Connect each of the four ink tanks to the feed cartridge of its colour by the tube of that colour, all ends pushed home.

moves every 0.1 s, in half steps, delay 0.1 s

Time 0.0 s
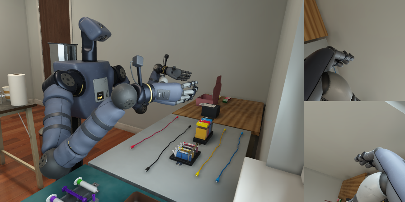C515 R524527421535483592593514467096t515488623i521606624m504606625r487607622l472604602e430593389 L549534575523483404407466484096t515512623i521394624m504394625r487393622l472396602e485606596

hold
R500494500 L500494500
R500480500e500480500 L500480500e501480501
R500464500e500464500 L500464500e500464500
R497454500e500456500 L497454500e500456500
R497456500e500458500 L497456500e500458500
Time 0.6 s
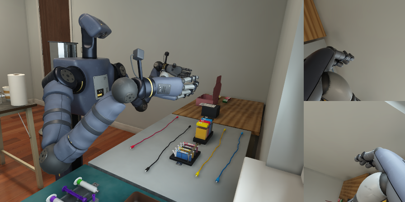C515 R524522421535483592593514467096t515488623i521606624m504606625r487607622l472604602e430589388 L550528575523483404407466484096t515512623i521394624m504394625r487393622l472396602e485602597

R500464500e499462501 L500464500e497462497
R501480501e497476503 L503480500e496478496
R500494500 L500496500
hold
hold
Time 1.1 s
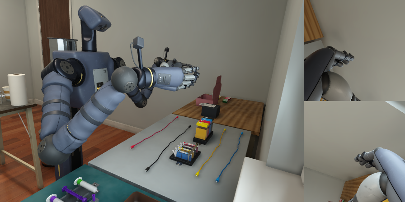C515 R524516421535483592593514467096t515488623i521606624m504606625r487607622l472604602e430581389 L549522575523483404407466484096t515512623i521394624m504394625r487393622l472396602e484594596

hold
L500498500
B500500502
B500500508
B500500516
B500500523
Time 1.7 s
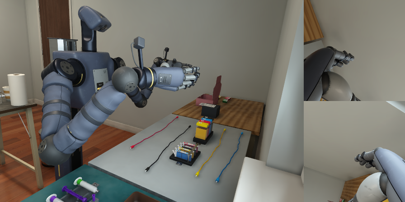C515 R524516422534483592594514468096t515488623i521606624m504606625r487607622l472604602e431581389 L549522576524483404408466483096t515512623i521394624m504394625r487393622l472396602e484594597

R501500504 L500500503 B500500530
B500500537
L499500501 B500500544
B500500549
L499500501 B500500555
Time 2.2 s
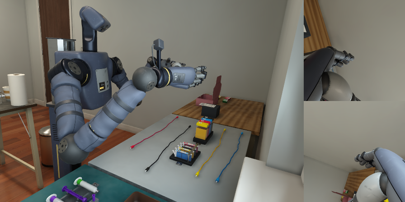C515 R534516437523483596597514479096t515488623i521606624m504606625r487607622l472604602e445581392 L540522592535483408410466472096t515512623i521394624m504394625r487393622l472396602e473594605

L499500501 B500500560
B500500566
R500498503 L499500501 B500500570
B500500574
B500500577
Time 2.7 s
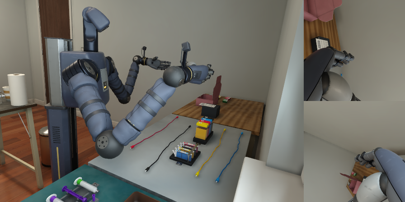C515 R548516468500483599599514502096t515488623i521606624m504606625r487607622l472604602e472581404 L518522620555483419419466452096t515512623i521394624m504394625r487393622l472396602e449594617

R500500500 L499498501 B500500580
B500500582
B500500584
B500500585
B500500586
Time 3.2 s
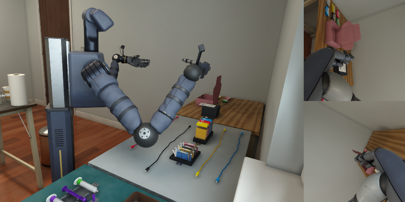C515 R555516516468483593593514535096t515488623i521606624m504606625r487607622l472604602e506581433 L475522649579483441439466428096t515512623i521394624m504394625r487393622l472396602e409594624

B500500585
B500500584
B500500582
B500500580
B500500577
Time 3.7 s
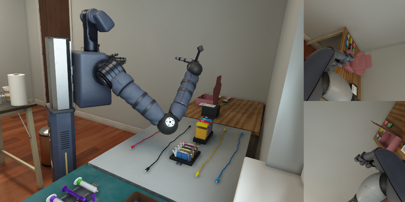C515 R547516556443483580579514559096t515488623i521606624m504606625r487607622l472604602e523581459 L434522662592483466462466414096t515512623i521394624m504394625r487393622l472396602e380594620

B500500574
B500500570
B500500565
L501500499 B500500560
B500500554
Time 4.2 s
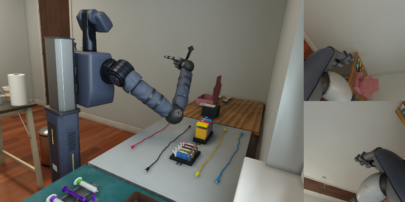C515 R530516591423483562560514578096t515488623i521606624m504606625r487607622l472604602e532581492 L392522663598483492487466407096t515512623i521394624m504394625r487393622l472396602e352594608

R501500499 B500500549
B500500542
R501500499 B500500536
L503500500 B500500529
R503500497 B500500522
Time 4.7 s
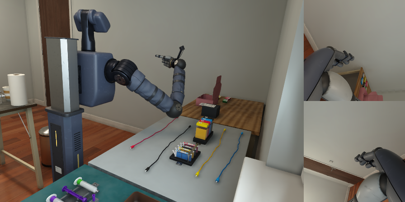C515 R514516611414483548546514588096t515488623i521606624m504606625r487607622l472604602e534581513 L366522657598483509503466406096t515512623i521394624m504394625r487393622l472396602e336594596

B500500515
R503500497 L503498500 B500500507
B504500502
B515500499
B529500499
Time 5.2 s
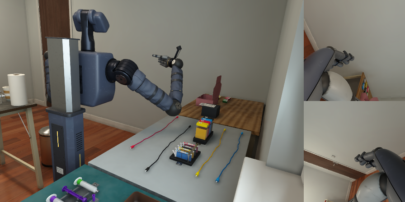C515 R510515616411483543541514590096t515488623i521606624m504606625r487607622l472604602e535581521 L359521655597483514508466406096t515512623i521394624m504394625r487393622l472396602e333594595

B542500499
B552500499
B558500499
B560500499
L500500500 B558500500
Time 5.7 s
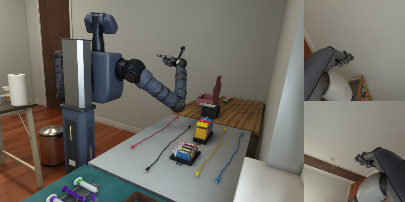C515 R521516639412483544542514590096t515488623i521606624m504606625r487607622l472604602e546581546 L371522679598483514507466406096t515512623i521394624m504394625r487393622l472396602e345594620

B552500500
B542500500
B530500500
B516500500
B504500498
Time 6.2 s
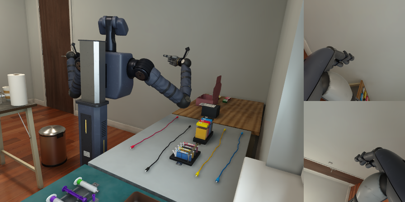C515 R531516660412483544542515590096t515488623i521606624m504606625r487607622l472604602e554581563 L381522700598483514507466406096t515512623i521394624m504394625r487393622l472396602e353594637

B499500493
B499500487
B500500480
L504502504 B500500473
B500500466
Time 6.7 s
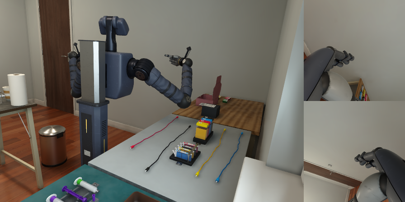C515 R535515657413483547545514588096t515488623i521606624m504606625r487607622l472604602e555581559 L386522702598483511504466406096t515512623i521394624m504394625r487393622l472396602e356594640

B500500461
R501500496 L501498499 B500500456
R501500499 B500500450
B500500444
B500500439
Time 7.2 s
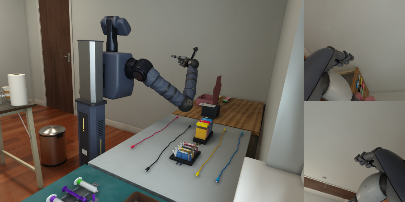C515 R549516640421483559558514580096t515488623i521606624m504606625r487607622l472604602e554581540 L409522707598483495490466407096t515512623i521394624m504394625r487393622l472396602e370594651

R500500497 B500500435
L501500499 B500500431
B500500428
B500500424
B500500421
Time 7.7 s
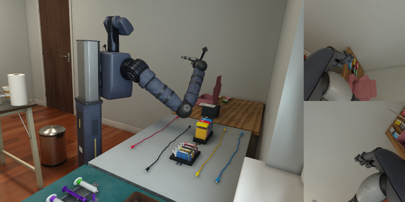C515 R566516608438483577576514564096t515488623i521606624m504606625r487607622l472604602e547581510 L447522708594483471467466412096t515512623i521394624m504394625r487393622l472396602e396594663

B500500418
B500500417
B500500415
B500500414
B500500414
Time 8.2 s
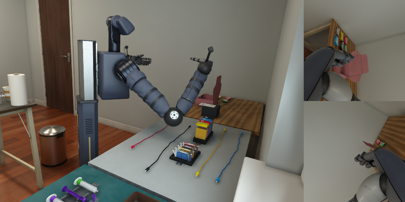C515 R576516565465483592591514538096t515488623i521606624m504606625r487607622l472604602e527581478 L493522696581483444442466426096t515512623i521394624m504394625r487393622l472396602e430594669

R500500497 B500500415
B500500415
B500500416
B500500418
R499498501 B500500420
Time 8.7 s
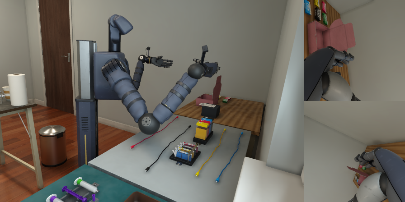C515 R571516518495483598599514507096t515488623i521606624m504606625r487607622l472604602e498581451 L534522670559483421422466448096t515512623i521394624m504394625r487393622l472396602e466594664

B500500423
B500500426
B500500430
B500500434
B500500439
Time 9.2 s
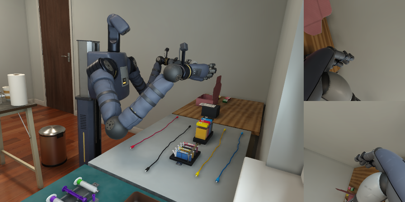C515 R555516481523483596597514479096t515488623i521606624m504606625r487607622l472604602e466581437 L562522636535483408410466472096t515512623i521394624m504394625r487393622l472396602e495594650

R501500501 B500500444
B500500449
B500500454
L499500501 B500500460
B500500466
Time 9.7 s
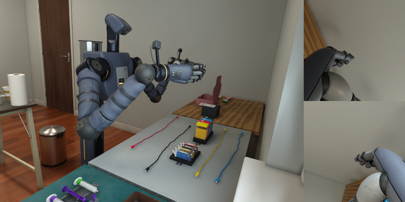C515 R537516457543483589590514459096t515488623i521606624m504606625r487607622l472604602e441581432 L576522608515483403406466491096t515512623i521394624m504394625r487393622l472396602e513595635

R500500503 L500500503 B500500472
L500500503 B500500479
B500500486
R501500501 L500500503 B500500492
hold
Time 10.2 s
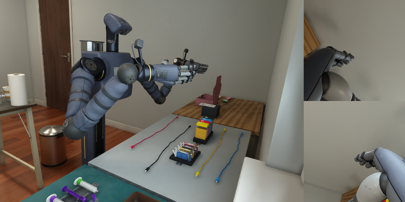C515 R527516448551483584586514451096t515488623i521606624m504606625r487607622l472604602e429581432 L580522594506483402406466501096t515512623i521394624m504394625r487393622l472396602e520594627

hold
hold
Rm500499500
Ri498500500m500488501r500494501l500499500
Ri496500500m500457488r500467498l502482507
Ri495500500m502443464r502439474l505451500
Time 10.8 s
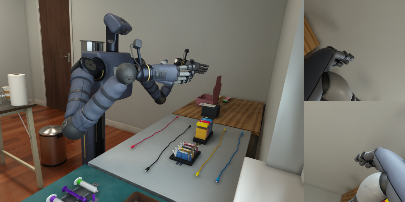C515 R527516447551483584586514450096t515488623i520606624m504597626r487602622l472602603e428581432 L580522593505483402406466501096t515512623i521394624m504394625r487393622l472396602e520594626

Rm502458455r502447453l507438474
Ri498500500m502482467r504472453l505458452
Rl503486463
Rm500498493r500499492l500502483
Rm500500496r500500498l500501496
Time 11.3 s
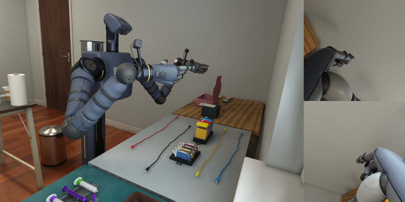C515 R527516447551483584586514451072t515488623i515605624m506544579r490540571l478538565e428581432 L580522593505483402406466501096t515512623i521394624m504394625r487393622l472396602e520594626

Rr500500498l500501497
Rr500501496l501500498 Li498500500m500512501r500507501l500501500
R499500499 Li496500500m500543488r500533498l502518507
Li495500500m501558464r502561474l505549500
Lm502542455r502553453l507562474
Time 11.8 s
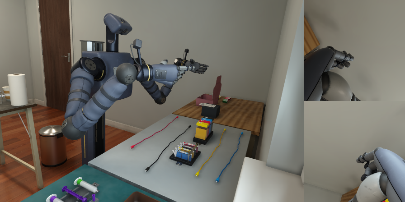C515 R527516447551483584586514451072t515488623i515606624m506544575r490540567l479539560e428581432 L580522593505483402406466501093t515512623i519395624m504413624r487406623l472401605e520594626

Li498500500m502518467r504528453l505542452
Lr502506474l503514463
Lm500502493r500501492l500498483
Lm500500496r500500495l500498494
Re494496497
